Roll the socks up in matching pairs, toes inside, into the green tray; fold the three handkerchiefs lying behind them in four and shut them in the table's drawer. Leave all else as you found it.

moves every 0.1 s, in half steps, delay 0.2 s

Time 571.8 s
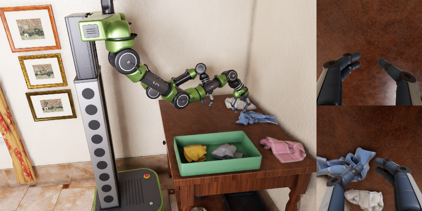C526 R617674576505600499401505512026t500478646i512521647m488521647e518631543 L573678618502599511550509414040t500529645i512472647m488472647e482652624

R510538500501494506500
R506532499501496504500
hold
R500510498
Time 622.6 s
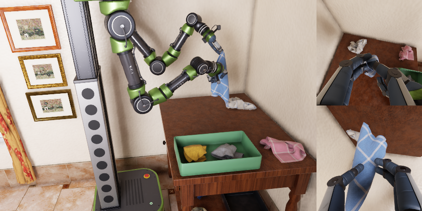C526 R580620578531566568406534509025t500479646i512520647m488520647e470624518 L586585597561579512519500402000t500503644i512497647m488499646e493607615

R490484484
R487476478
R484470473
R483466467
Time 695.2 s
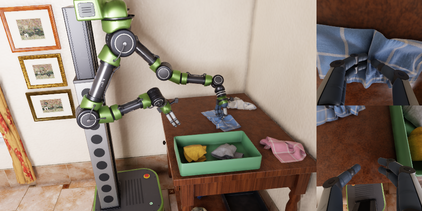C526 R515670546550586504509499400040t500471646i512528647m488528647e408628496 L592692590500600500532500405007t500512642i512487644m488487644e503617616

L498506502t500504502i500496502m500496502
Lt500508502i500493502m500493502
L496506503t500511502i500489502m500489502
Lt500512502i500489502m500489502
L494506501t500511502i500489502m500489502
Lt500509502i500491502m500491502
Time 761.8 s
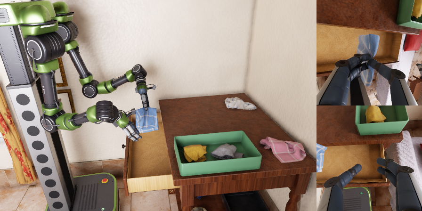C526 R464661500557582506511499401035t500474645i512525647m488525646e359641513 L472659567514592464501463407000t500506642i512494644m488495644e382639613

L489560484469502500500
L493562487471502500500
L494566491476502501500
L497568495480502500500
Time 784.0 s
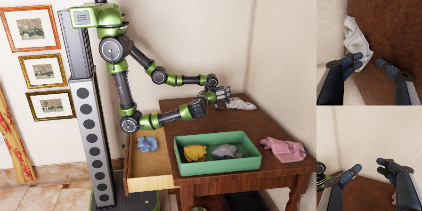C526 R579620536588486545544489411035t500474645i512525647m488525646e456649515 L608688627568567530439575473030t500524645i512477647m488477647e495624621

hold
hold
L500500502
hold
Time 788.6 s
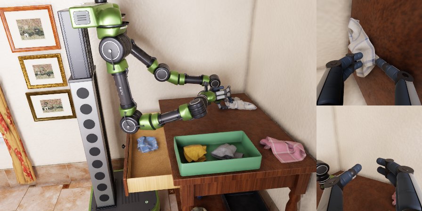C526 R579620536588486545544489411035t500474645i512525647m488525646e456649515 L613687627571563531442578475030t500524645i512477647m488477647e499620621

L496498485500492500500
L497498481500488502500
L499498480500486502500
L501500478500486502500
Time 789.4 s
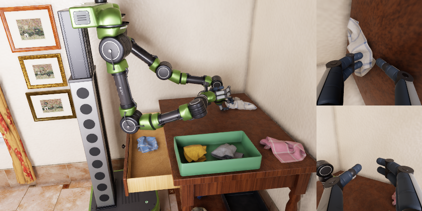C526 R579620536588486545544489411035t500474645i512525647m488525646e456649515 L614688622567564538444577469030t500524645i512477647m488477647e502616617

L510498489
L503496494498492500500e550420489
hold
hold
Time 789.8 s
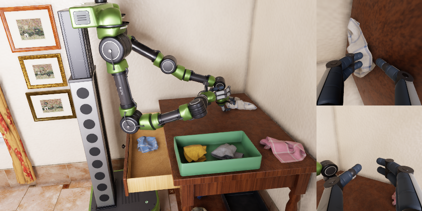C526 R579620536588486545544489411035t500474645i512525647m488525646e456649515 L616688620564564542446577466030t500524645i512477647m488477647e510606615

L494496501500500500500
hold
hold
hold
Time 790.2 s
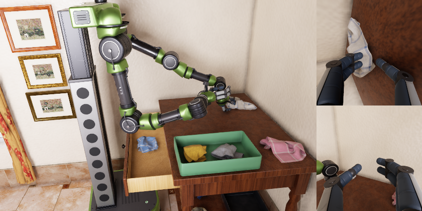C526 R579620536588486545544489411035t500474645i512525647m488525646e456649515 L616688620564564543447577465030t500524645i512477647m488477647e513600614

hold
L497498504500504500500e487524506
L497498508500510500500e472550512
L496498512500518500500e461568518
L496496514500524498500e463564521
L498498514500526498500e468548522
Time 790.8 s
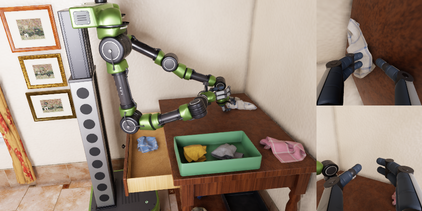C526 R579620536588486545544489411035t500474645i512525647m488525646e456649515 L616688620565564541446577466030t500524645i512477647m488477647e512602614

L500498514500528498500e477532521
L502498512500526498500
L504498515500524498500
L504500513
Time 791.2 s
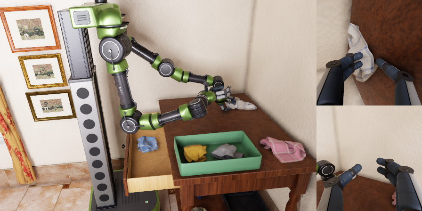C526 R579620536588486545544489411035t500474645i512525647m488525646e456649515 L617688622570564532442577474030t500524645i512477647m488477647e506612617

L506498513
L506498511
L507498509500502500500
L505496509
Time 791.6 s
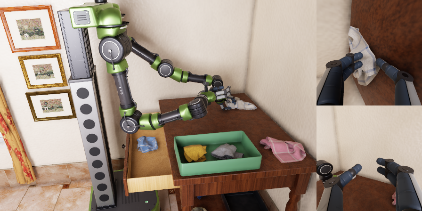C526 R579620536588486545544489411035t500474645i512525647m488525646e456649515 L618688624573563526440578479029t500524645i512477647m488477647e505613620

L503494507
L501490506
L501488506
L501486506
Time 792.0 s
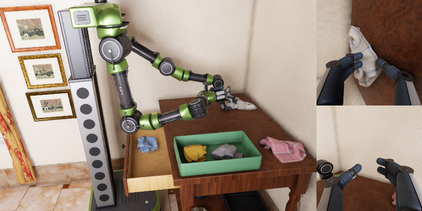C526 R579620536588486545544489411035t500474645i512525647m488525646e456649515 L619688625573563525440577480030t500524645i512477647m488477647e507611620

L501486506
L501484504
L501484504
L501484504
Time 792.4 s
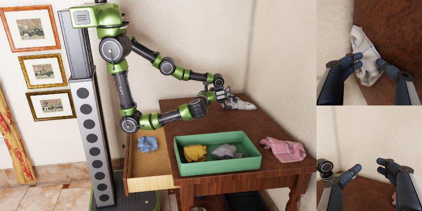C526 R579620536588486545544489411035t500474645i512525647m488525646e456649515 L620686626573563525440577480030t500524645i512477647m488477647e507610621

L499486506
hold
hold
L498496502
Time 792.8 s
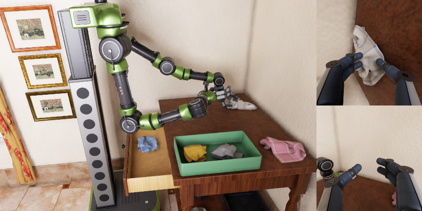C526 R579620536588486545544489411035t500474645i512525647m488525646e456649515 L621684626573563525440577480030t500524645i512477647m488477647e507610621

hold
hold
hold
L496494501496496499500i500501500m500501500
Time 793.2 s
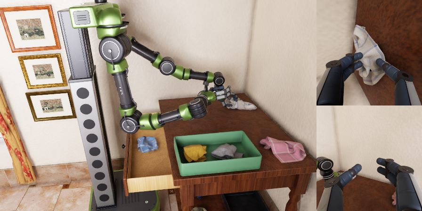C526 R579620536588486545544489411035t500474645i512525647m488525646e456649515 L621684627573563525440577480030t500524645i512477647m488477647e507610621

L494492501492490499500t500496499i500503499m500504499
L494488501488484498500t500501500i500501500m500501500
L492486501484480498500t500499500
L493482503480476497500
L491482503476472496500
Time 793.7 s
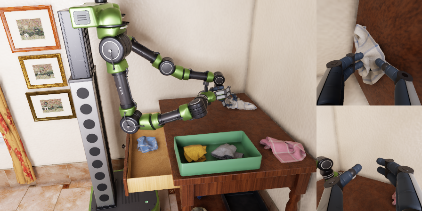C526 R579620536588486545544489411035t500474645i512525647m488525646e456649515 L620684627572564526441577475026t500522645i512479646m488479646e507611621

L491482505474468496500
L491484503472466496500
L491486505472464496500
L493488503472464496500m500501500
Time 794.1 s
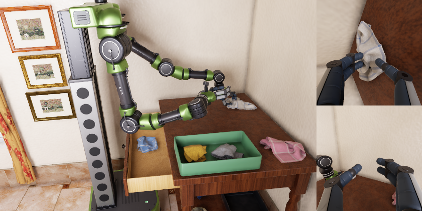C526 R579620536588486545544489411035t500474645i512525647m488525646e456649515 L620681627570566529447574458027t500523645i512478647m488479647e505613622

L493492503472464496500i500501500
L493494503472464496500
L493496503472464496500
L493498503472464496500
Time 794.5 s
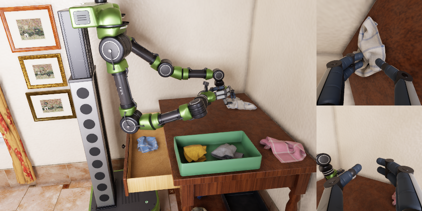C526 R579620536588486545544489411035t500474645i512525647m488525646e456649515 L619680627565569532459567439027t500523645i512478647m488479647e504614623

L493498503472464496500
L493500503472464496500
L495500505472464496500m500499500
L495502505472466496500
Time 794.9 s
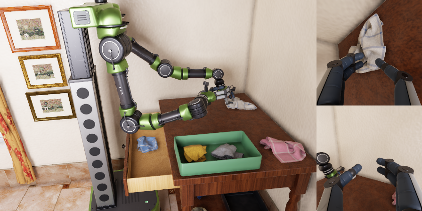C526 R579620536588486545544489411035t500474645i512525647m488525646e456649515 L618680628560573534474558423026t500523645i512479647m488480647e504615625

L495502505472466496500
L495504503472466496500
L495506503472464496500
L495508503472464496500
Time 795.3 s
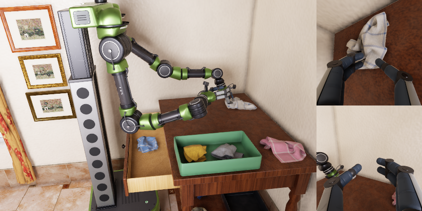C526 R579620536588486545544489411035t500474645i512525647m488525646e456649515 L618680629555577534490546412027t500523645i512479647m488479647e503616626

L495510503472464496500
L495512503472466496500
L495512503474470496500
L495512503478472497500
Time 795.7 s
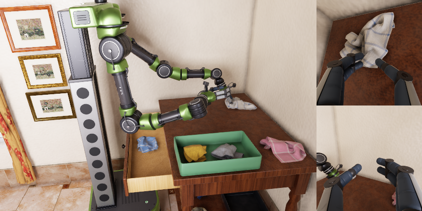C526 R579620536588486545544489411035t500474645i512525647m488525646e456649515 L617682629550580532509532406027t500523645i512479647m488479647e502617627

L497508504482478497500
L498506502486482498500
L498504502
hold
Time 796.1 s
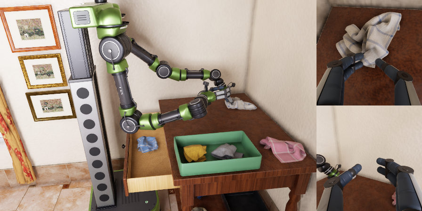C526 R579620536588486545544489411035t500474645i512525647m488525646e456649515 L617684629547583530524520405027t500523645i512479647m488479647e501618628

hold
hold
hold
L500500502
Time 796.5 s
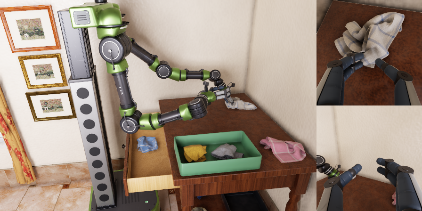C526 R579620536588486545544489411035t500474645i512525647m488525646e456649515 L617685629546584528529516406027t500523645i512479647m488479647e501618628

L504504503
L507508505498498498500
L507510505
L505510505
L505510505
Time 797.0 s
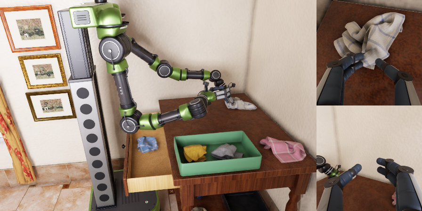C526 R579620536588486545544489411035t500474645i512525647m488525646e456649515 L618686630546584528529516406027t500523645i512479647m488479647e502617628

L503510505
L501510504
L500510502
L498506500
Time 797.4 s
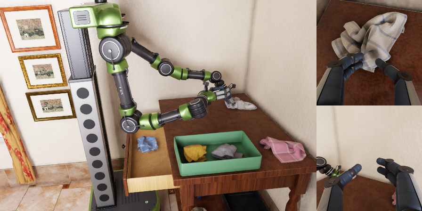C526 R579620536588486545544489411035t500474645i512525647m488525646e456649515 L619688631546584528530516406027t500523645i512479647m488479647e505614629

L498506500
L496506499
L496504501
L496504501
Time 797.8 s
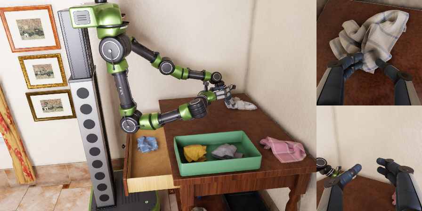C526 R579620536588486545544489411035t500474645i512525647m488525646e456649515 L619689631546584528530515406027t500523645i512479647m488479647e506612629

L496504501
hold
L498502500
L496504499
